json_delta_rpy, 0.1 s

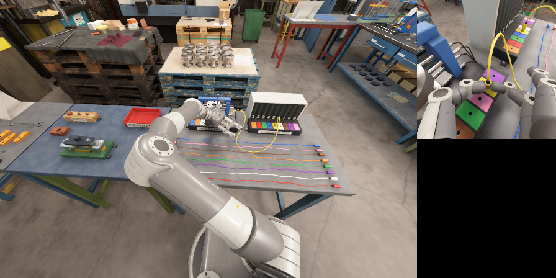R 667 136 66, 44 -66 -61, -83 -56 0, 7, tips 0 -13 158, 30 95 176, 0 17 161, -30 95 177. Base. Camera 15 167 677, 63 9 -77, 14 -99 0

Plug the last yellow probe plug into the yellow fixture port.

{"arm": {"position": {"x": 0.0, "y": 0.0, "z": 1.0}, "grip": 0.00, "thumb": {"thumb_x": 0.0, "thumb_y": -12.0, "thumb_z": 8.0}, "middle": {"middle_x": 0.0, "middle_y": 19.0, "middle_z": 12.0}}}
